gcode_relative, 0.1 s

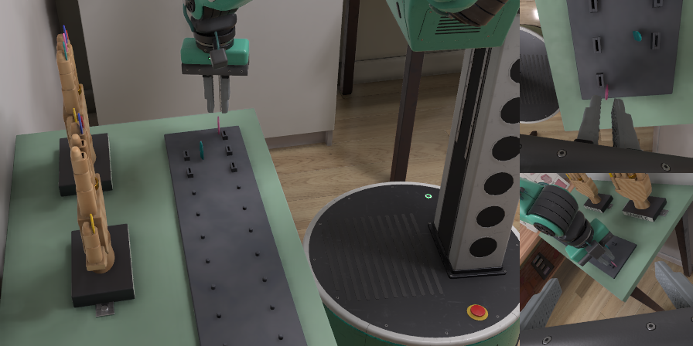R 457 7 262, 31 77 -55, 75 -56 -36, 110. L 486 195 61, 0 0 -100, 99 -15 0, 14. Base. Camera 515 1314 787, -7 -78 -62, -100 9 0

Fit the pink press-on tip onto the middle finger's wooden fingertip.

T2 G91 G1 X0.7 Y-0.3 Z-3.7
